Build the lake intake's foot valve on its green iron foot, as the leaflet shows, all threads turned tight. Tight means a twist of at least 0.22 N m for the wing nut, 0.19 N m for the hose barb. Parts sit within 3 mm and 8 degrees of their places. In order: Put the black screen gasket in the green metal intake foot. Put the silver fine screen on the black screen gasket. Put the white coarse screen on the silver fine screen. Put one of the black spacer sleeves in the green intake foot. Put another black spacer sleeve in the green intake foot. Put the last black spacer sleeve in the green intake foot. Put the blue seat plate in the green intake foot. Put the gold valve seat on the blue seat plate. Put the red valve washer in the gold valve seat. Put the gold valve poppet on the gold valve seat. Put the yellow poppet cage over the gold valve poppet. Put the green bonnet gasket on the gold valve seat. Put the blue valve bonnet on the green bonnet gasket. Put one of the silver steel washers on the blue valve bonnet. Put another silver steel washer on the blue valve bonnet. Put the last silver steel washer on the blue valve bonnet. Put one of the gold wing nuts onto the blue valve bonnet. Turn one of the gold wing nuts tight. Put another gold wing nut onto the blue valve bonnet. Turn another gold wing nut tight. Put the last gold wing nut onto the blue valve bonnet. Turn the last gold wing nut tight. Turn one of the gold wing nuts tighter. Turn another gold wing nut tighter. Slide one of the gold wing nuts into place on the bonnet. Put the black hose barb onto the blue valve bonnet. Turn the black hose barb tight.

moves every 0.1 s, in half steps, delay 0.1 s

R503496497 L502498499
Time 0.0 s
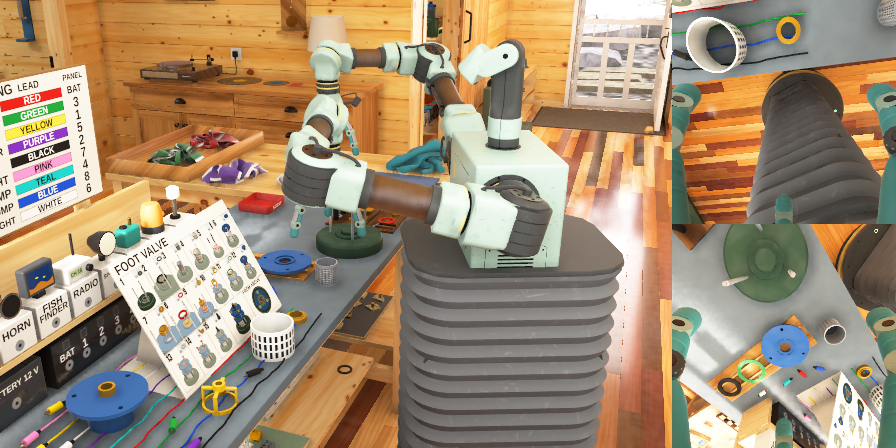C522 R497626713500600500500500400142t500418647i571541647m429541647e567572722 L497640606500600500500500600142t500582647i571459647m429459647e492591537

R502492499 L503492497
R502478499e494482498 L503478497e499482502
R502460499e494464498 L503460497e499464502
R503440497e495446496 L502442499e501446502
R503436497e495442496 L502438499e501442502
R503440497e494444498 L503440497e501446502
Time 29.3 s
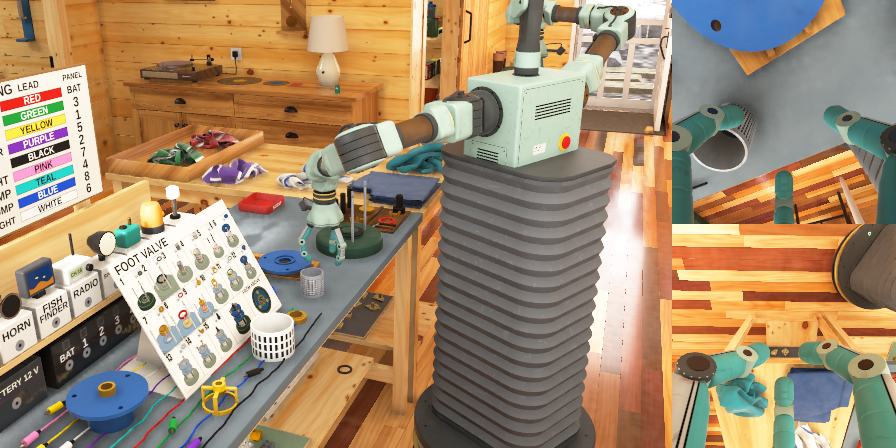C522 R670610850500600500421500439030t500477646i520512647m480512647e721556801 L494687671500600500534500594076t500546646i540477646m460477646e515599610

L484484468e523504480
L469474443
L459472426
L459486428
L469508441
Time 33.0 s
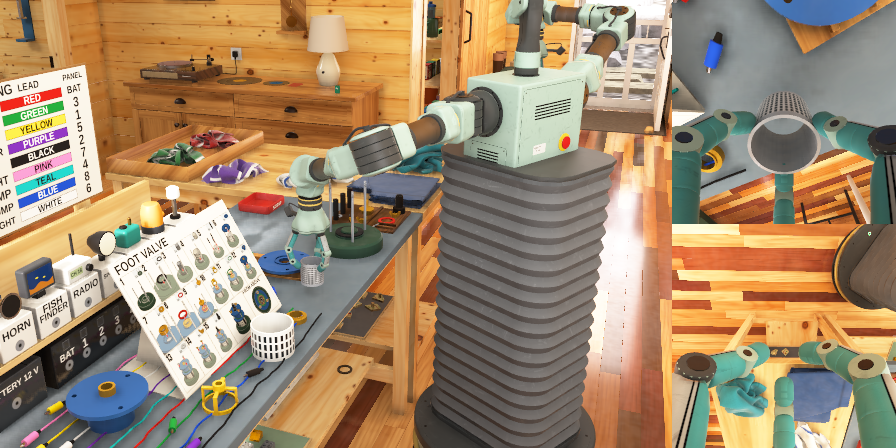C522 R670610850500600500421500439030t500477646i520512647m480512647e720556801 L486681657500600500534500594053t500535646i530483646m471483646e523598602

L528396581500502500500
L533410599
L539420609500502500500
L542430614498502499500
L541434616500504500500
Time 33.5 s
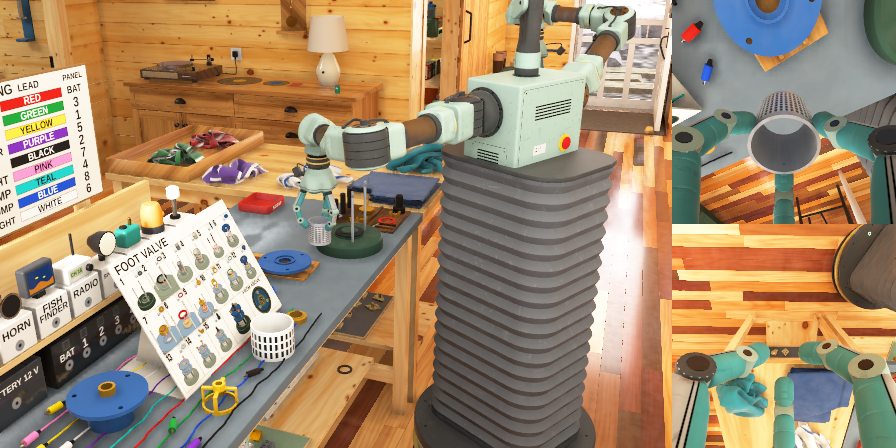C522 R670610850500600500421500439030t500477646i520512647m480512647e720556801 L492661677500600500535500594053t500535646i530483646m471483646e513597612

L541436616
L541436618
L543438617500502500500
L542438619e434480633
L542438619500502500500e441474637
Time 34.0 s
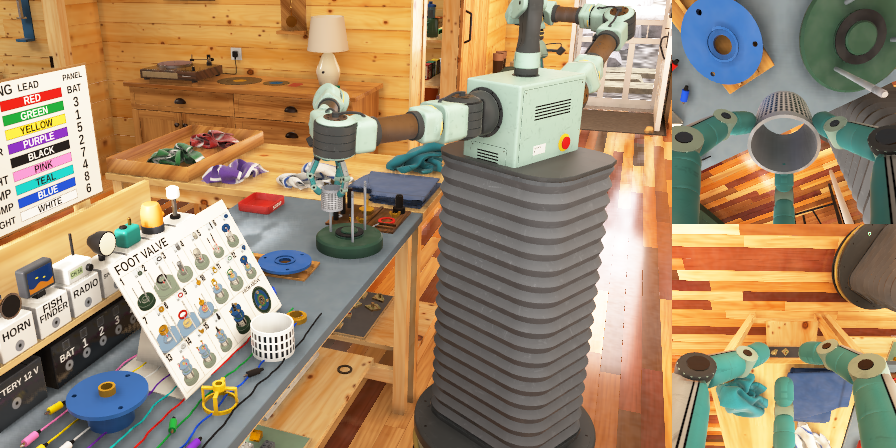C522 R670610850500600500421500439030t500477646i520512647m480512647e720556801 L500649699500600500537500593053t500535646i530483646m471483646e500597629

L542440619500502500500e451468640
L543450617501504498500e462474639
L538464611e473478634
L531492586
L522516559
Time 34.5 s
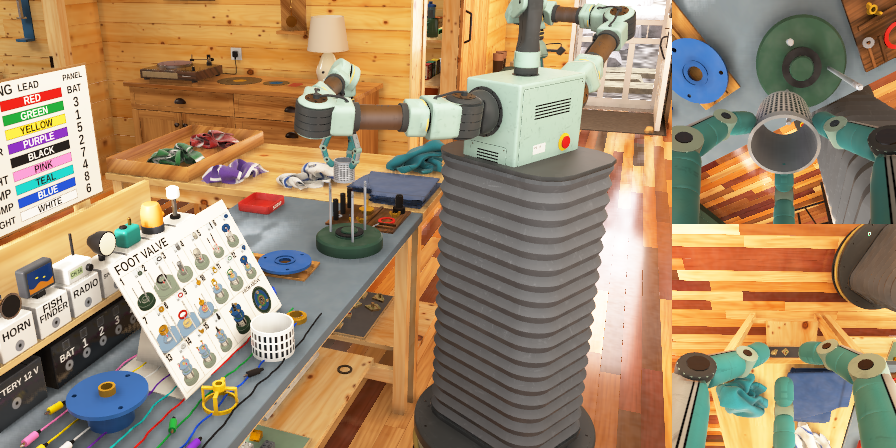C522 R670610850500600500421500439030t500477646i520512647m480512647e721556801 L508638725500600500539500592053t500535646i530483646m471483646e490591658

L512526529
L505524510
hold
L501506498
hold
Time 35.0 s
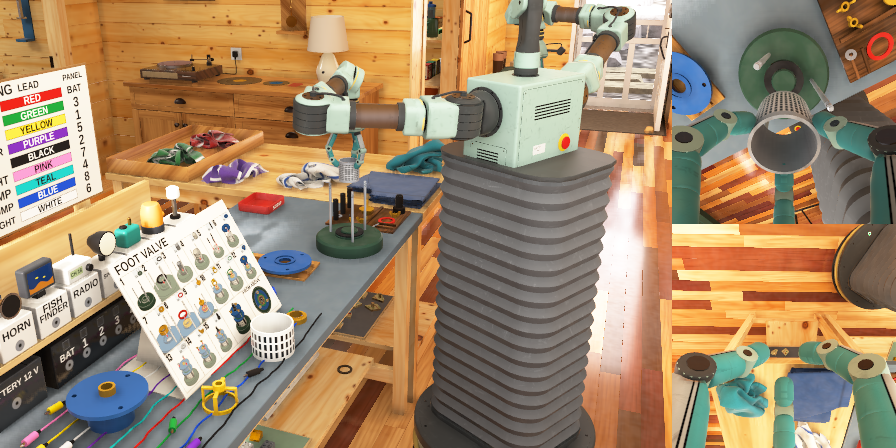C522 R670610850500600500421500439030t500477646i520512647m480512647e721556801 L511642733500600500539500592053t500535646i530483646m471483646e489593667

hold
hold
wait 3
L499498496
hold
L499498496
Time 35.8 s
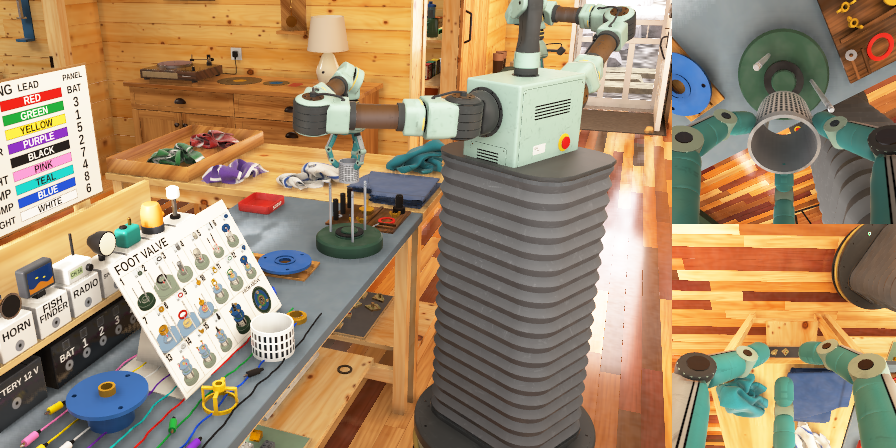C522 R670610850500600500421500439030t500477646i520512647m480512647e721556801 L511643733500600500539500592053t500535646i530483646m471483646e489593667

hold
hold
L501506496
L501520496
L501550496
L501578498
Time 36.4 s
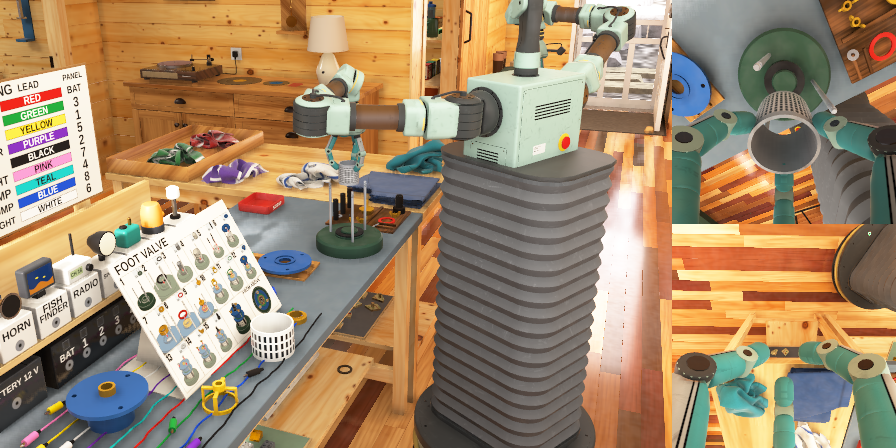C522 R670610850500600500421500439030t500477646i520512647m480512647e721556801 L511645733500600500539500592053t500535646i530483646m471483646e489594667

L502602499
L501614498
L503612497
L501604496
L503584497
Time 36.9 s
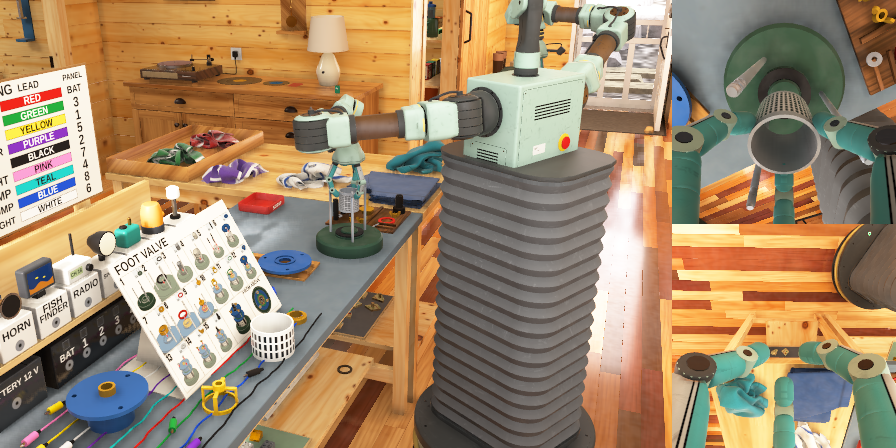C522 R670610850500600500421500439030t500477646i520512647m480512647e721556801 L511667733501600500539500592053t500535646i530483646m471483646e489604666

L501566498501502502500
L501542498
L501524498
L501510498500500500500
hold
